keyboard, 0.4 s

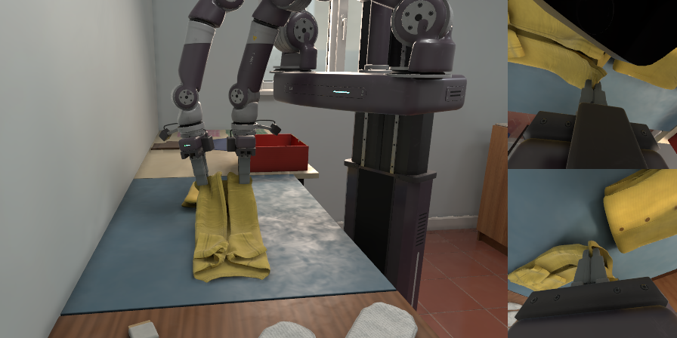R -134 297 1025, 18 98 2, 22 -6 97, 5. L -24 298 1041, 0 100 -1, -14 1 99, 5. Base. Camera 403, 0 25 97, 100 -1 0

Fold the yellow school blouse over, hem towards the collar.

R> a1 r26 w8 i2 q1 l1 x1 L> a2 r26 w8 x5
